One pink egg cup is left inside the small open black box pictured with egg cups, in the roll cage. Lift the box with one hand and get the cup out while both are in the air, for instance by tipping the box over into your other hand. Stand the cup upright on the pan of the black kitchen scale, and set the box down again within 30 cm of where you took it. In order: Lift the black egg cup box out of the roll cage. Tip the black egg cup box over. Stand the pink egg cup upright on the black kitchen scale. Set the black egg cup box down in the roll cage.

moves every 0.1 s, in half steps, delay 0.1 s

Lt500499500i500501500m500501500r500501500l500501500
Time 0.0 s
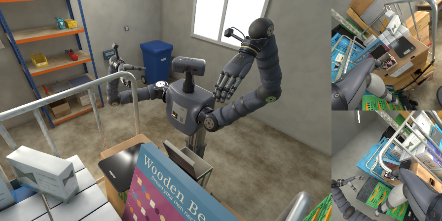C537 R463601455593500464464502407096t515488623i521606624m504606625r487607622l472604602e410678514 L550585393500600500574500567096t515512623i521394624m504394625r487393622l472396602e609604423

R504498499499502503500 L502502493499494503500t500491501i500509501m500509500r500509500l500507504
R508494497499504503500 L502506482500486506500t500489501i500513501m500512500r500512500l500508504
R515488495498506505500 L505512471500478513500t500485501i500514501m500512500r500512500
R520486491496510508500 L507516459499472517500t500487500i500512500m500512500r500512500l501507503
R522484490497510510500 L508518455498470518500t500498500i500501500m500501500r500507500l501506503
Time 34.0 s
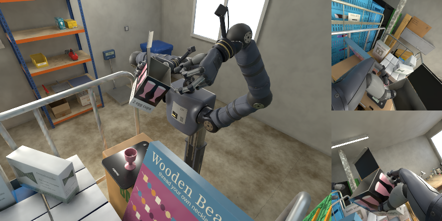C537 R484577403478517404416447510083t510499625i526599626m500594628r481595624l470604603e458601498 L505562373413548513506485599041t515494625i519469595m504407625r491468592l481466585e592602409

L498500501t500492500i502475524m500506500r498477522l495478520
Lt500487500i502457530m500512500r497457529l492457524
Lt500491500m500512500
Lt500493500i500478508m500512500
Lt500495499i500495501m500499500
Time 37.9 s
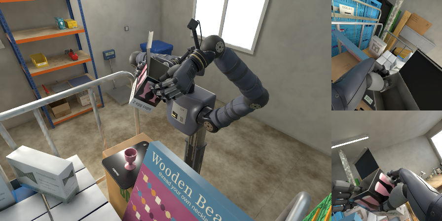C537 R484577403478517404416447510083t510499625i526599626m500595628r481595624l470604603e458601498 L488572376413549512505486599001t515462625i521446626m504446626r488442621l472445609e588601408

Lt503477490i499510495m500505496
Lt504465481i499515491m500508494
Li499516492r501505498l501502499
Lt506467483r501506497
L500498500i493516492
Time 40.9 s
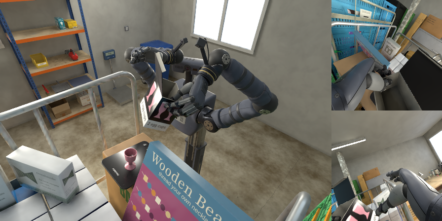C537 R477574424478517404416447510096t514489623i523605625m502603627r484604623l471604603e448601513 L501586366416555495485486598000t517460624i527449625m505448624r487449622l473449609e598607406

R457498555t501499500m501502499r502502499l501501499 L559568457502474489500
R457498555r502501499l501500500 L558566459502474487500
R471500538r502501499 L559564461501472485500
R487500517 L558566459501472485500
R499498503 L560568452501474485500
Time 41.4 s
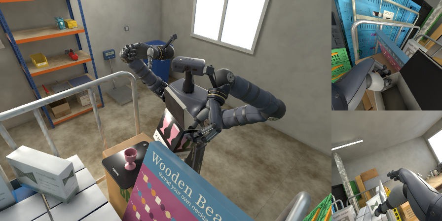C537 R467574436478517404416447510096t515488623i521606624m504606625r487606622l472604603e439605526 L517604354426563477462488592000t517460624i527449625m505448624r487448622l473449609e609614405

L559566450501474485500
L551556457503476484500
L541546467501480485500
R496500506 L528534478500484487500
L517520488501488489500
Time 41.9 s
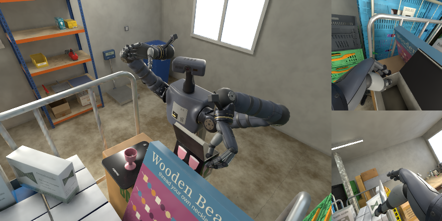C537 R468574436478517404416447510096t515488623i521606624m504606625r487607622l472604602e439605526 L532621341442573463441494580000t517460624i527449625m505448624r487448622l473449609e613620403

L509510495
hold
hold
hold
L496508495
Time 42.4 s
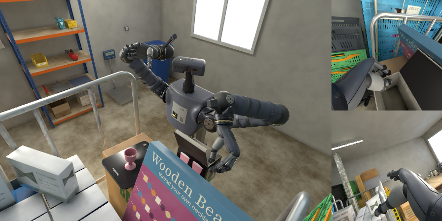C537 R467574437478517404416447510096t515488623i521606624m504606625r487607622l472604602e438605526 L535624339448576460437497577000t517460624i527449625m505448624r487448622l473449609e613620403

L491518492502502499500
L489522491
L490518491503502501500
L494514494
L497508497501502502500
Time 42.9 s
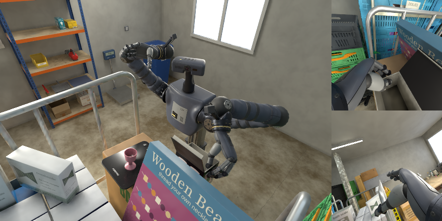C537 R467574437478517404416447510096t515488623i521606624m504606625r487607622l472604602e438605526 L533628337447576462438496578000t517460624i527449625m505448624r487448622l473449609e613621401

L499504498500502500500
hold
hold
hold
hold
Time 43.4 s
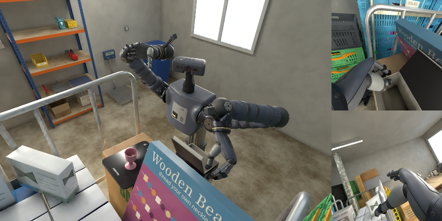C537 R467574437478517404416447510096t515488623i521606624m504606625r487607622l472604602e438605526 L532629337447576462438496579000t517460624i527449625m505448624r488449622l473449608e613622401

hold
hold
Lt503472487i494512494m500506497r501504498
Lt501489496i498505498m500502499r500502499
Lt500501500i500499500m500499500r500499500l500499500
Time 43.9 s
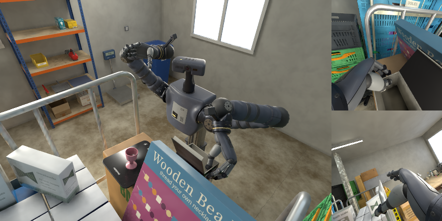C537 R467574437478517404416447510096t515488623i521606624m504606625r487607622l472604602e438605526 L533629337447576462438496579000t517460624i527449625m505448624r488449622l473449608e613622401

L500500500t500502500i501498500m500498500r500498500l500497500
Lt499502500i501497500m500496500r500496500l500496500
Lt500503500i502496500m500496500r500496500l499495500
Lt499511500i501488500m500489501r500491500l499490500
Lt499518500i498482501m500481501r500481500l499480501
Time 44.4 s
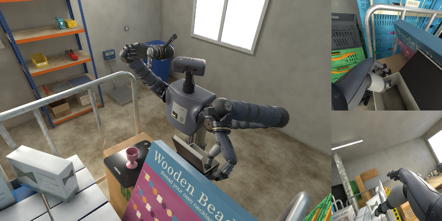C537 R467574437478517404416447510096t515488623i521606624m504606625r487607622l472604602e438605526 L532629337447576463438496579006t517465625i528444625m505443624r488444622l473445608e613622401

Lt499524500i496480501m499478501r500477500l499477502
Lt499526499i495474500m499477500r500475501l499472500
Lt499527500i498472500m499476501r500472500l498473495
Lt499523498i497473498m499474499r500478500l500481494
Lt500515498m500481499r500485499l502490495
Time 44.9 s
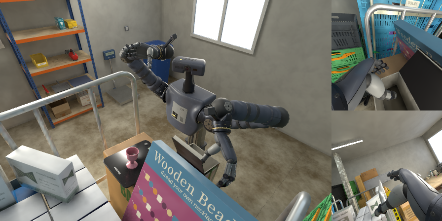C537 R467574437478517404416447510096t515488623i521606624m504606625r487607622l472604602e438605526 L532629337447576463438496579080t515502625i524406626m504409626r487407623l471406608e613622401

Lr500491499l501493496
Lr500494499l500493497
Li499499500m500499500
Lr500498500l499495497
hold
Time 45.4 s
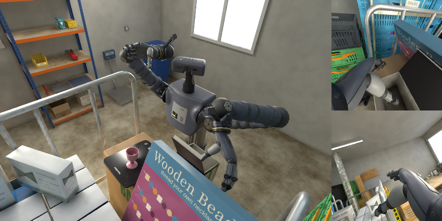C537 R467574437478517404416447510096t515488623i521606624m504606625r487607622l472604602e438605526 L532629337447576463438496579096t515512623i522394624m504394625r487394621l472398603e613622401

Ll500499500
hold
L501496502
L508486506
L517474513
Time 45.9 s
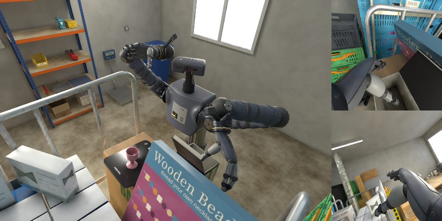C537 R467574437478517404416447510096t515488623i521606624m504606625r487607622l472604602e438605526 L533629337447576463438496579096t515512623i521394624m504394625r487393622l472397603e613622401

L529462524
L537452534
L541450552
L542458566
L538468569
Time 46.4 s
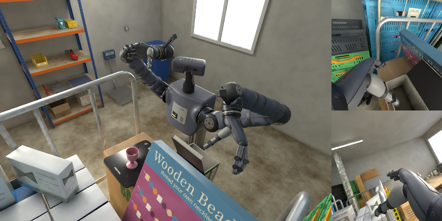C537 R467574437478517404416447510096t515488623i521606624m504606625r487607622l472604602e438605526 L542617347447576462438496579096t515512623i521394624m504394625r487393622l472397603e617621406

L532474563
L525480549e518494534
L519486536e513492532
L509492520e506496517
hold
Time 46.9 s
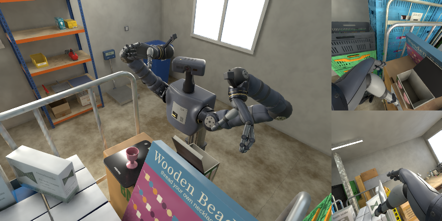C537 R467574437478517404416447510096t515488623i521606624m504606625r487607622l472604602e438605526 L549611361447576462438496579096t515512623i521394624m504394625r487393622l472397603e623621414

hold
hold
hold
hold
hold
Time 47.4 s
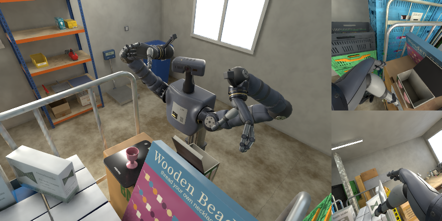C537 R467574437478517404416447510096t515488623i521606624m504606625r487607622l472604602e438605526 L549611361447576463438496579096t515512623i521394624m504394625r487393622l472397603e623621415

hold
R500500500
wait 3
L501500502
hold
hold
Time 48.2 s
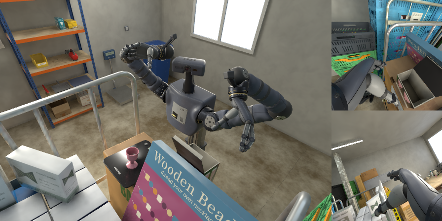C537 R467574437478517404416447510096t515488623i521606624m504606625r487607622l472604602e439605526 L549611361447576463438496579096t515512623i521394624m504394625r487393622l472397603e623621415

hold
hold
hold
hold
hold
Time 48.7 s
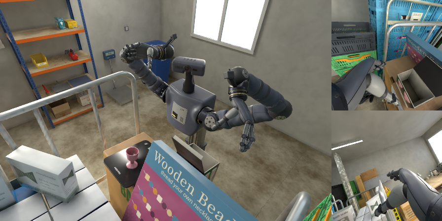C537 R467574437478517404416447510096t515488623i521606624m504606625r487607622l472604602e439605526 L549611361447576463438496579096t515512623i521394624m504394625r487393622l472397603e623621415

done
